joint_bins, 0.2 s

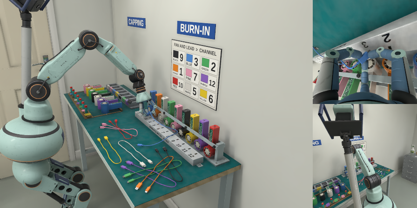R joints 9 34 94 -33 37 -12, 533 -174 54, 11 -37 -92, 87 48 -9, 16, tips 0 -16 132, 15 9 131, -13 8 132. Torso joints 208. Base. Camera -102 -1432 683, 45 82 -37, 88 -48 -1

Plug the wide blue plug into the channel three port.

128 128 128 128 128 128 3 128 128 128 128 128 128 128 128 128 128 128 128 128
